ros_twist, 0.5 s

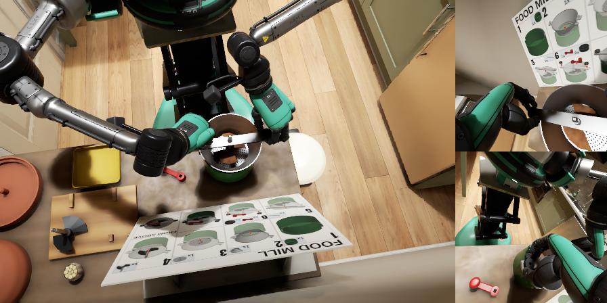R 450 -67 139, 1 0 -100, -73 68 0, 17, tips 15 31 124, 24 62 125, 6 64 125, -10 42 56, -22 42 51. L 466 110 139, 0 0 -100, -86 -51 0, 17, tips 16 -31 124, 24 -61 125, 5 -64 125, -10 -43 56, -22 -42 51. Base. Camera 736 -51 800, -35 9 -93, 24 97 0

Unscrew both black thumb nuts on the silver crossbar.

right_twist: {linear: {x: 0.000, y: 0.001, z: 0.002}, angular: {x: 0.00, y: 0.00, z: 0.88}}
right_gripper: {position: 0.002}
right_thumb: {thumb_x: -0.002, thumb_y: -0.006, thumb_z: 0.003}
right_index: {index_x: 0.000, index_y: 0.000, index_z: 0.000}
right_middle: {middle_x: 0.000, middle_y: 0.000, middle_z: 0.000}
right_ring: {ring_x: 0.001, ring_y: 0.002, ring_z: -0.002}
right_little: {little_x: 0.000, little_y: 0.000, little_z: 0.000}
left_twist: {linear: {x: 0.000, y: 0.000, z: 0.002}, angular: {x: 0.00, y: -0.02, z: 0.88}}
left_gripper: {position: 0.002}
left_thumb: {thumb_x: -0.003, thumb_y: 0.000, thumb_z: 0.001}
left_index: {index_x: 0.000, index_y: 0.000, index_z: 0.000}
left_middle: {middle_x: 0.000, middle_y: 0.000, middle_z: 0.000}
left_ring: {ring_x: 0.000, ring_y: 0.000, ring_z: 0.000}
left_little: {little_x: 0.000, little_y: 0.000, little_z: 0.000}
cmd_vel: {linear: {x: 0.000, y: 0.000}, angular: {z: 0.000}}
